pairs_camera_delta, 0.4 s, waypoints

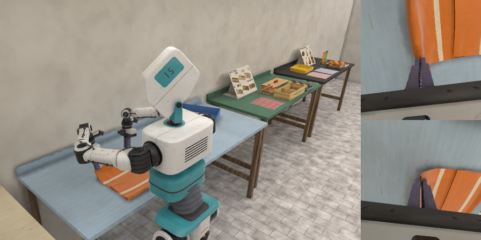R -341 208 1969, -3 97 24, 77 18 -61, 5. L -490 280 1807, 14 89 44, 77 18 -61, 3. Base. Camera 1880, 3 -91 -41

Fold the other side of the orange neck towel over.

R: position x=+23 y=-22 z=-28 rotation rx=+2.2 ry=+0.3 rz=+3.0 grip=-1 | L: position x=+17 y=-19 z=-23 rotation rx=+2.3 ry=+0.3 rz=+2.7 grip=+1 | base forward=+0 left=+0 turn_left=+0.0
